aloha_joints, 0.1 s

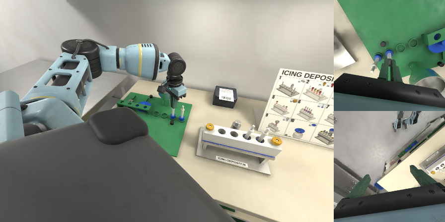R joints 4 131 42 106 -44 98 -141, 349 -314 1304, 0 0 -100, 0 100 0, 110. L joints 117 65 -110 96 93 -79 24, 478 419 980, 0 0 -100, 10 99 0, 7. Torso joints 480. Base. Head 48 43. Camera 116 62 1408, 49 55 -68, 75 -67 0
[2.044, 1.132, -1.923, 1.668, 1.631, -1.385, 0.414, 0.06, 0.078, 2.290, 0.725, 1.849, -0.763, 1.715, -2.454, 1.00, 0.480, 0.000, 0.000, 0.000, 0.842, 0.744]

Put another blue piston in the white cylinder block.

[2.061, 1.135, -1.911, 1.672, 1.639, -1.411, 0.414, 0.00, 0.079, 2.289, 0.725, 1.850, -0.763, 1.716, -2.454, 1.00, 0.480, 0.000, 0.000, 0.000, 0.841, 0.745]
